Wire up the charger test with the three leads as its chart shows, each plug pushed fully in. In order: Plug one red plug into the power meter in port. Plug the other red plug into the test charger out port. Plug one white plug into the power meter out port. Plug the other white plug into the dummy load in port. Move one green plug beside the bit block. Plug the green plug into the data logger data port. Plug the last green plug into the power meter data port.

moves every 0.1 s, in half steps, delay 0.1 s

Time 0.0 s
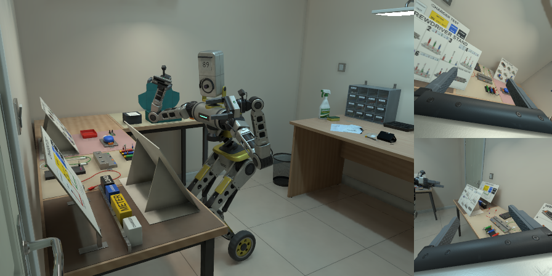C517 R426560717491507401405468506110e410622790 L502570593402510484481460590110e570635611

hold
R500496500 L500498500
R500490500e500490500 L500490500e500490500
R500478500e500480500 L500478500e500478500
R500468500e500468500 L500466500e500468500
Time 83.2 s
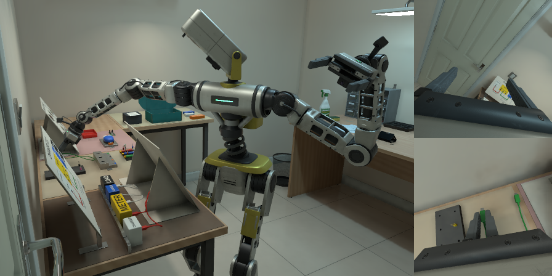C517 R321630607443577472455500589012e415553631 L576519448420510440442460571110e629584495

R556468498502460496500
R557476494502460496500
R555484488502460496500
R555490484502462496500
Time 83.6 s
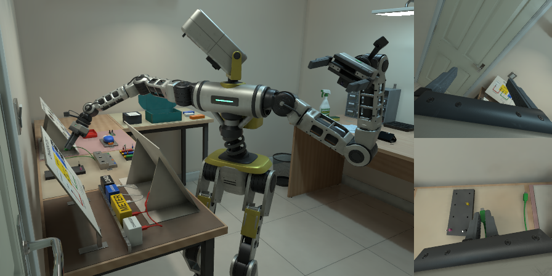C517 R334623606456580459431499572012e422550640 L577519448420510440442460571110e629584495

R554498478502462496500
R552504473502460498500
R552506473502460498500
R552506475502462498500
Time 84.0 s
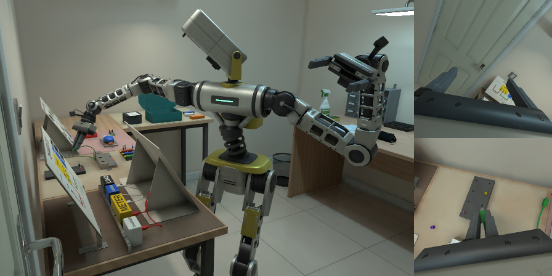C517 R345623602471581449413499549012e426549644 L577519448420510440442460571110e629584495

R552504473502462498500
R552508473502462498500
R550516469500462498500
R547526463498462500500
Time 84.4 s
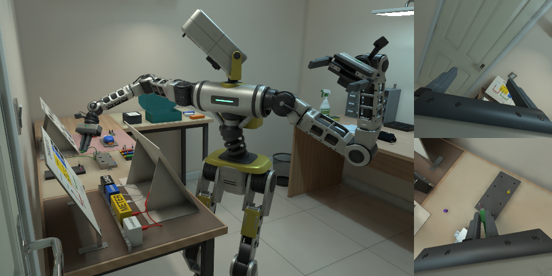C517 R357624596487582445402500522012e427550645 L577519448420510440442460571110e629584495

R541536453496462500500e483522487
R540546449494464500500
R536552448492466499500
R533552450492466499500
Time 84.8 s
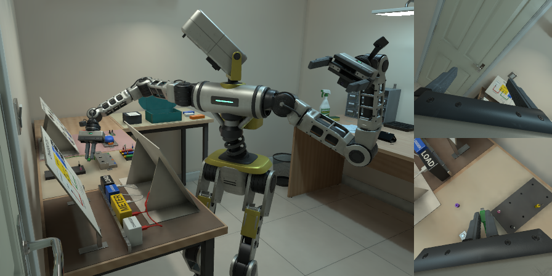C517 R366632587504581441400500493012e424554642 L577519448420510440442460571110e629584495

R525550460494474500500
R516546475496484500500e465502458
R507532490
R502520498
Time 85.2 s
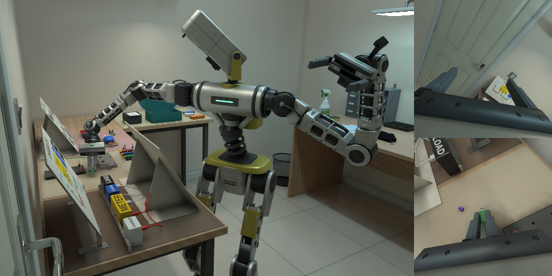C517 R372642578516578439403500474012e416556633 L576519448420510440442460571110e629583495

R500510502
hold
R498500500
hold
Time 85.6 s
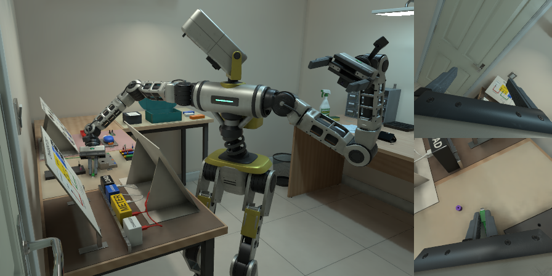C517 R372645578516578439404500474012e415556631 L577519448420510440442460571110e629584495

hold
hold
R500500500500500500514
hold
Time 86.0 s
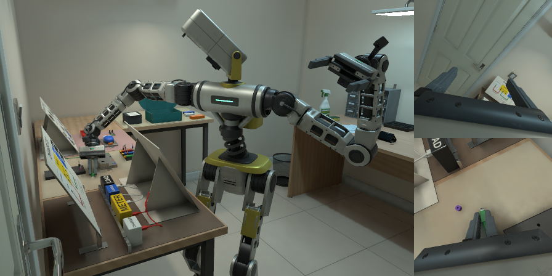C517 R372645578516578439404500474014e415556631 L577519448420510440442460571110e629584495

hold
hold
R502500500506500500500
R500500500516500503500
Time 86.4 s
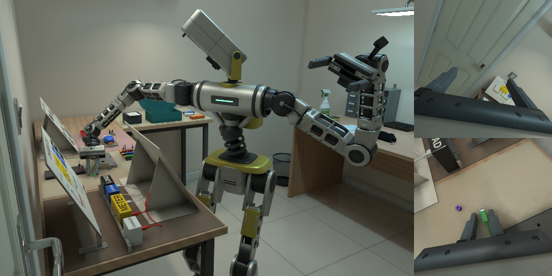C517 R372645578516578440404500474026e415556631 L576519448420510440442460571110e629584495

R498498502524500506500
R498498502532500508500
R500500502536502508500
R500500502535502510500
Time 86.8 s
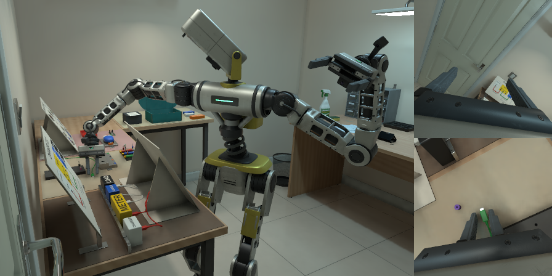C517 R372645578512589456404500474026e416554632 L576519448420510440442460571110e629584495

R498502502535500510500
R498504502538500509500
R500504500538500509500
R500504500537500511500
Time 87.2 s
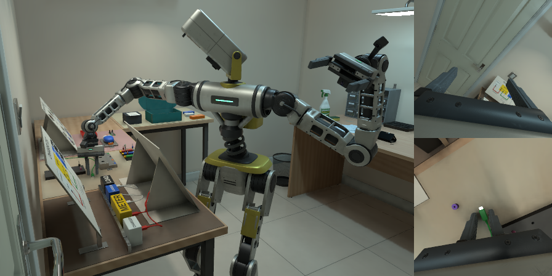C517 R372645579505598482403500474026e414553630 L576519448420510440442460571110e629584495

R498502504535500510500
R497500508536500508500
R497498510532500508500
R497496508526500508500
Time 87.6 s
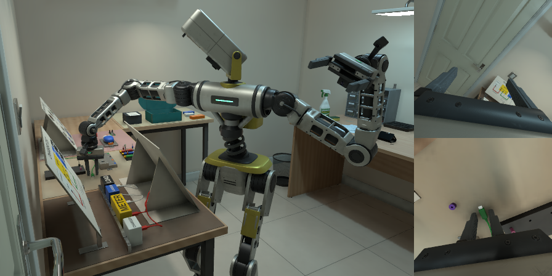C517 R372646579498600508403500474026e411554625 L576519448420510440442460571110e629584495

R498498504518500505500
R500500502510500503500
R500500502
R500500502502500500500
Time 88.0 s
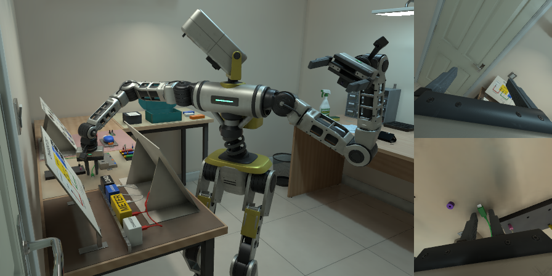C517 R371645580494598520403500474026e409555621 L576519448420510440442460571110e629584495

hold
hold
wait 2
R500502500500492500500
R500504500500486500500
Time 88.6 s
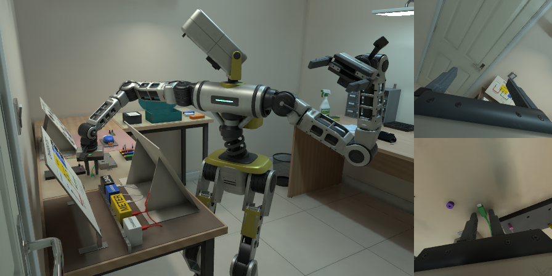C517 R371645581494598520403500474026e409555621 L577519448420510440442460571110e629584495

R500506502500486498500
R498504502500488498500
R498502500500492500500
hold
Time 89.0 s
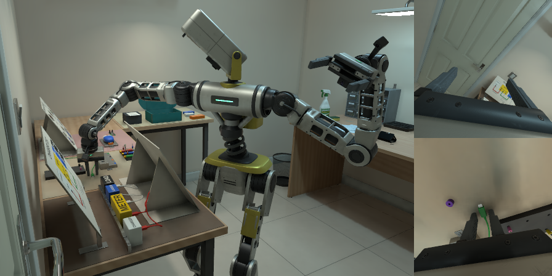C517 R371646581493598520406501465026e409555621 L576519448420510440442460571110e629584495

hold
R500502500500500500474
hold
R500500500
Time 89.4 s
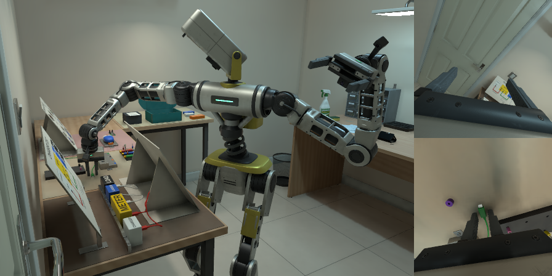C517 R371646581493598519407500463012e409555621 L577519448420510440442460571110e629584495

hold
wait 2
R500470504500504500500
R499438508500510500500
R497412514498518502500
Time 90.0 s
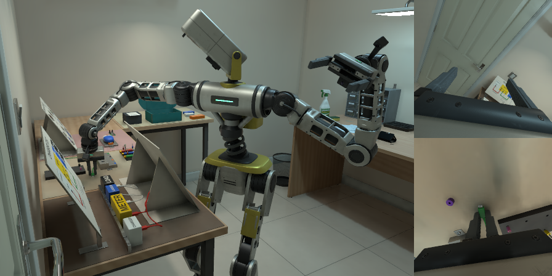C517 R371644581493598520407500464012e410555622 L576519448420510440442460571110e629584495

R491404521496524504500
R481410537489528507500
R475420550485530511500e540494557
R470426556485530513500e541502551
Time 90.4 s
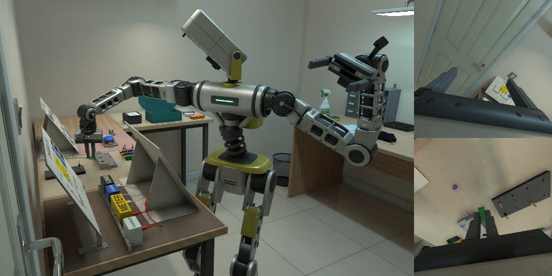C517 R369625586493598516402496481012e415551632 L576519448420510440442460571110e629584495

R468432558485530515500
R466434558487530517500
R464434560487530519500
R462432558485530519500
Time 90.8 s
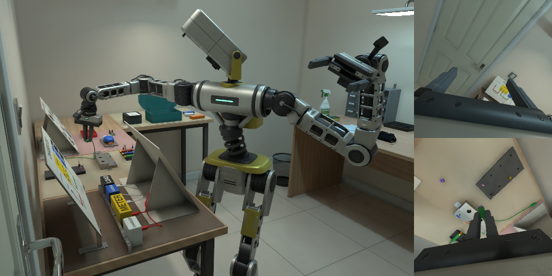C517 R362609598484598507401484504012e424551642 L576519448420510440442460571110e629584495

R458434553483528517500
R457438545481526517500
R453440539479526519500e509510509
R452444535477524518500e504512502
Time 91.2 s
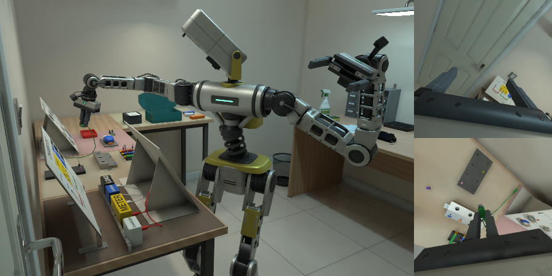C517 R353595610472596499408474528012e430551647 L576519448420510440442460571110e629584495

R448448529477522518500e500510500
R448448527477520520500
R448446527477520520500
R446446528478520523500
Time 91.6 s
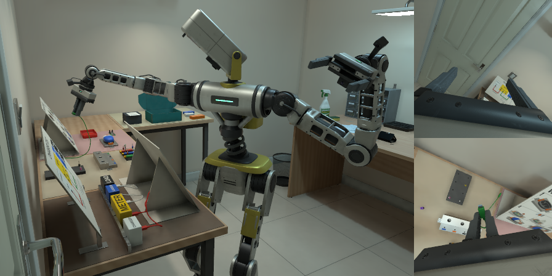C517 R342583617458590488418468548012e430553647 L576519448420510440442460571110e629584495

R444446528478520525500
R446446530480522525500
R446444528482522527500e487510489
R444442524482520527500e485508487
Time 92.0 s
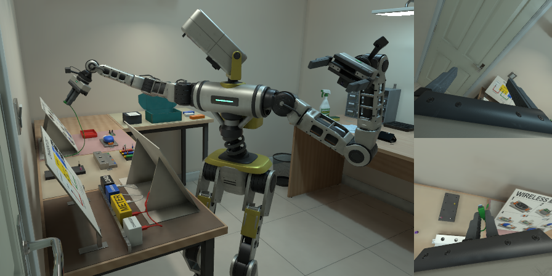C517 R330571623441579482433465565012e428553646 L576519448420510440442460571110e629584495

R443440520482520527500
R443440512482522525500
R443440506484524525500
R444440504484524527500
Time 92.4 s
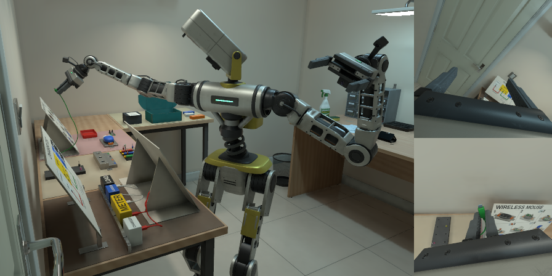C517 R318558627425564482451465580012e424554642 L577519448420510440442460571110e629584495

R444440502484524527500
R444440500486522527500
R446442500490522527500
R456452501492520524500
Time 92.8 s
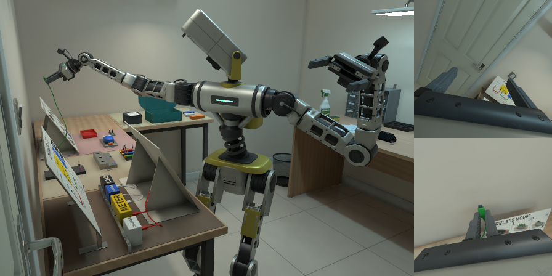C517 R305545628412546490473467590012e418552636 L577519448420510440442460571110e629584495

R470466502495514518500
R482478501497508512500
R490488501498506506500
R494494500
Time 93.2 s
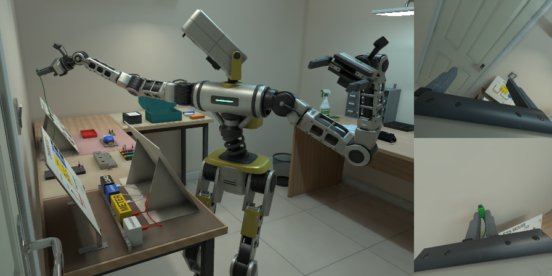C517 R298537628406534498487469594012e415551631 L576519448420510440442460571110e629584495

hold
hold
hold
R502494500502498502500
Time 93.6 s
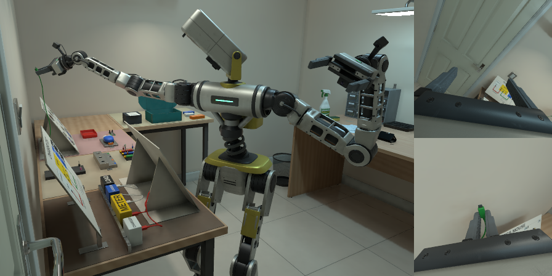C517 R297536628406533499489470595012e414550630 L576519448420510440442460571110e629584495

R504488500500496502500
R506484500500496502500
R506484498500496502500
R504484498500496502500
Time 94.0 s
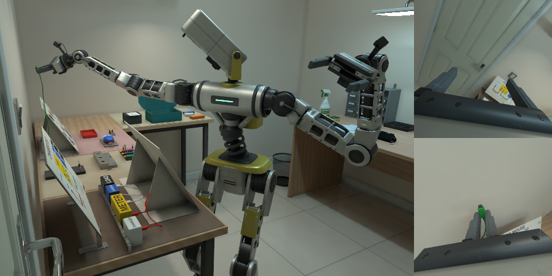C517 R298534628405532497487469594012e414550630 L577519448420510440442460571110e629584495

R504484500500496502500
R506478498500496504500
R510472497500494504500
R520466497498490504500
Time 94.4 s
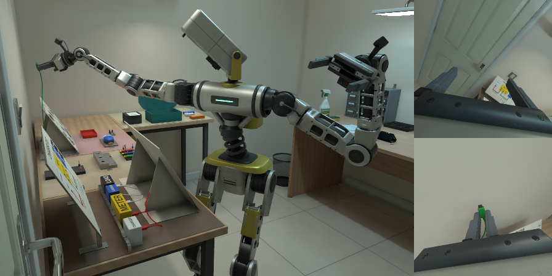C517 R299530628405530494485469594012e414550630 L576519448420510440442460571110e629584495

R528466496498488506500e505508512
R540472495498488506500
R551480493498488504500
R557482492496486502500
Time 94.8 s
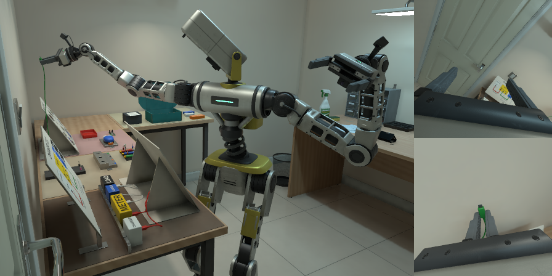C517 R305523627404526486479470593012e416552633 L576519448420510440442460571110e629584495

R561482490496486502500
R567482488496484502500e534522532
R577484489496482502500
R589488488496482502500
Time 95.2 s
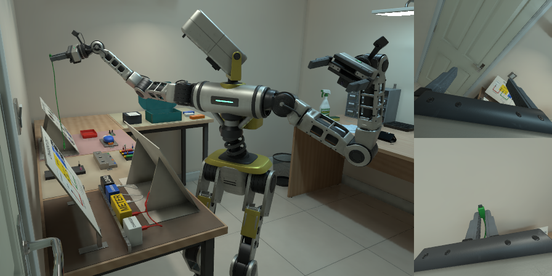C517 R319519625406524476470471591012e424555641 L576519448420510440442460571110e629584495

R601494487494482500500
R607498485494480500500e548536531
R607500485494478500500e543538523
R607500483494480498500e545536521
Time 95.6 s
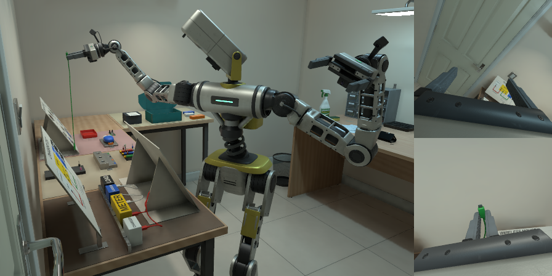C517 R340517623410522463458474587012e434562650 L577519448420510440442460571110e629584495

R611500485494480498500e545532519
R611500485494480498500e543532515
R611500485494480498500e539532511
R611500483496480498500e532528506
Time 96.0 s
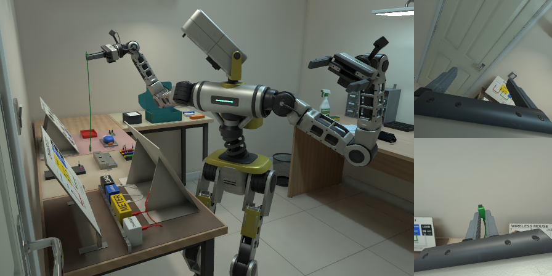C517 R364518620416521450446478581012e444570654 L577519448420510440442460571110e629584495

R609500483496480498500e524528502
R607506485496480496500e507532492
R601514485496480494500e505530490
R584528480501480490500e512526495
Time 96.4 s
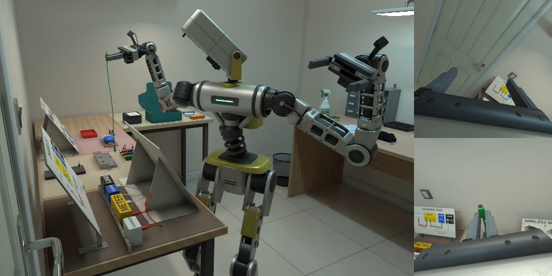C517 R388518616424520438435482574012e449577654 L577519448420510440442460571110e629584495

R566542478505480488500
R554546474505480486500
R544546469505482484500
R537550462507484484500e501522490
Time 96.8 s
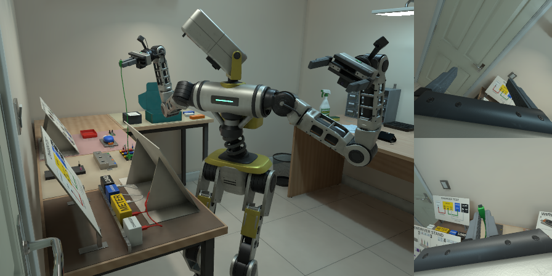C517 R403526612436527428424486563012e453582653 L577519448420510440442460571110e629584495

R529554458507484482500e487526483
R513566453511482481500e487522483
R497576450518484477500e499516490
R486582445520486475500e502508496
